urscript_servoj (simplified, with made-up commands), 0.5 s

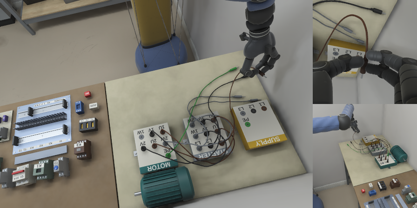R joints 88 10 -93 79 -67 -15 57, 917 176 175, 33 21 -92, -19 97 15, 2, tips 0 -13 158, 15 11 160, -15 12 160. Torso joints 810. Camera 1202 -290 846, -40 4 -92, 31 95 -9
servoj([1.5323, 0.1671, -1.6276, 1.3766, -1.1675, -0.2678, 0.9913])
rq_move(251)
set_thumb([0.000, -0.013, 0.158])
set_index([0.015, 0.011, 0.160])
set_middle([-0.015, 0.012, 0.160])
set_torso([0.810])

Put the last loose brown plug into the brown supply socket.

servoj([1.3447, 0.3059, -1.4321, 1.5449, -0.9056, -0.6111, 1.6995])
rq_move(255)
set_thumb([0.000, 0.005, 0.146])
set_index([0.015, -0.003, 0.151])
set_middle([-0.015, -0.003, 0.152])
